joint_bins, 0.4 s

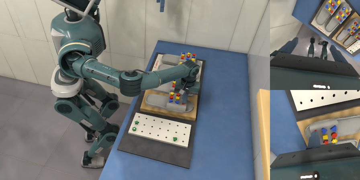R joints 102 46 -111 76 -79 80 -43, 545 -316 104, 0 0 -100, -95 33 1, 0. L joints 141 23 -125 72 -44 97 -143, 485 168 383, 0 0 -100, 0 -100 0, 110. Torso joints 343. Base. Camera 242 -1096 971, 5 71 -70, 100 -9 -1

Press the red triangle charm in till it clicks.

122 127 127 126 126 122 127 0 127 127 128 126 128 128 127 255 128 128 128 128
